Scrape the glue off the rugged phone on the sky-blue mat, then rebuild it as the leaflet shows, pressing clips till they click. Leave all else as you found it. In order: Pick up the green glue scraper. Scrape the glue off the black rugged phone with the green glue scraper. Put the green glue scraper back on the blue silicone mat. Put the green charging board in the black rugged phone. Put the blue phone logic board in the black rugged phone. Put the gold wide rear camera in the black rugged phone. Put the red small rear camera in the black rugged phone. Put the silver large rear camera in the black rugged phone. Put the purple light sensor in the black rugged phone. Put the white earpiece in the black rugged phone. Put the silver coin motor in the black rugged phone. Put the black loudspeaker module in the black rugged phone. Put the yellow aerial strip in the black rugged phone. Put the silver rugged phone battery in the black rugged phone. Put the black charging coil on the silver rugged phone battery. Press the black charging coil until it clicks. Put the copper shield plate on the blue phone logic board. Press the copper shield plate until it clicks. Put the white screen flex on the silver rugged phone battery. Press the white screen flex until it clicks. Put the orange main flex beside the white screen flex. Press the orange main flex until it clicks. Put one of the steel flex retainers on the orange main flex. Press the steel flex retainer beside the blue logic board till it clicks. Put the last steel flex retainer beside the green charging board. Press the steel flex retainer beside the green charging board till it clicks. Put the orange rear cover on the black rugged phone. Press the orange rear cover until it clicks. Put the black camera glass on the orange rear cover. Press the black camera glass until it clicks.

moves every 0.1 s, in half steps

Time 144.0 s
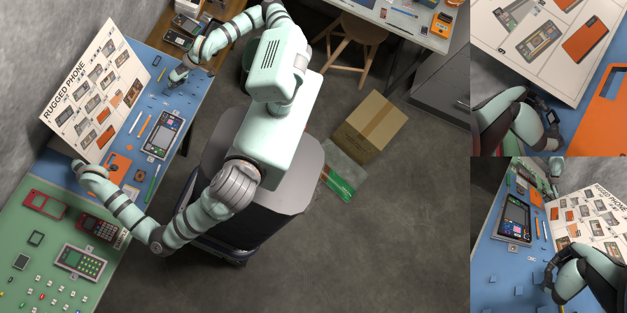C567 R506860461499600500411499455000t513535588i517543590m505537552e586805513 L429875376499600500575501433015t514480591i514441592m505464562e501830311

Rt501496501i500504501m500501499 Lt500495500i500505500
Rm500501501 Li500505500
Rt501500500i499500500m500500504 Li500505500
Rt502513492i502488492 Lt500501499i500502499
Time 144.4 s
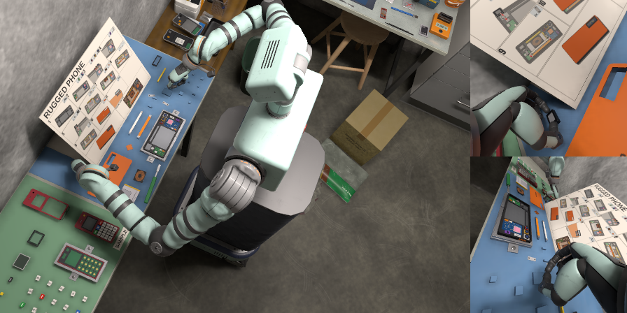C567 R506860461499600500411499455000t515533588i517545590m505537554e586805513 L429875376499600500575501433010t514477591i514445593m505464562e501830311

Rt504522483i505480482 Lt500500499i501503498m500500498
Rt505522482i506480482m500500499
Rt504518486i505484486m500500498 L502492499t500497499m500500497
Rt499497503i500502503m500499508 L503482497
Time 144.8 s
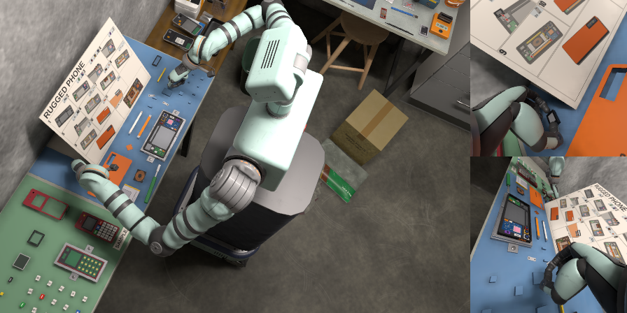C567 R506860461499600500411499455000t515536588i516543589m505537554e586805513 L430874376500600500575501433010t514478591i515446591m505464560e501830311

Rt500495502i500504502 L508468488500504500500m500500498
Rt500496501i500503501m500500505 L518458475499510498500t500498499m500500498
Rt501501499i501499499m500501499 L539462459499520498500i500503499
Rt502514491i503487491m500500498 L558472447497530497500
